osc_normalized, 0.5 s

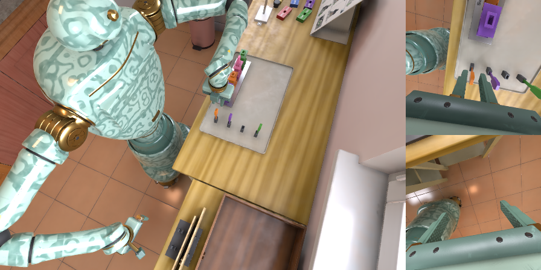R 310 -451 794, 0 0 -100, 0 -100 0, 110. L 383 153 925, -1 2 -100, 100 6 -1, 25. Base. Camera 575 -253 1696, -22 30 -93, 89 44 -7

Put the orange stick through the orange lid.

[0.000, 0.000, 0.000, 0.000, 0.000, 0.000, -1.00, 0.001, -0.134, -0.018, -0.002, 0.009, 0.000, 0.55, 0.000, 0.000, 0.000]
